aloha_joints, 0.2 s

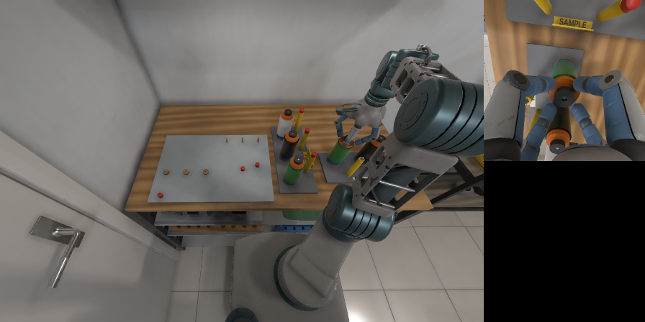R joints 40 -22 2 109 0 68 17, 496 -213 164, 0 0 -100, 81 -58 0, 42, tips 0 -31 157, 31 0 157, 0 30 157, -31 0 157. Torso joints 545. Base. Head 2 55. Camera 12 165 686, 57 2 -82, 3 -100 0
[0.706, -0.383, 0.040, 1.905, 0.008, 1.194, 0.288, 0.26, 0.000, -0.031, 0.157, 0.031, 0.000, 0.157, 0.000, 0.030, 0.157, -0.031, 0.000, 0.157, 0.545, 0.000, 0.000, 0.000, 0.033, 0.960]

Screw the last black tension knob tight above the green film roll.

[0.766, -0.467, 0.054, 1.888, 0.002, 1.195, -0.158, 0.26, 0.000, -0.031, 0.157, 0.032, 0.000, 0.157, 0.000, 0.030, 0.157, -0.031, 0.000, 0.157, 0.545, 0.000, 0.000, 0.000, 0.033, 0.960]
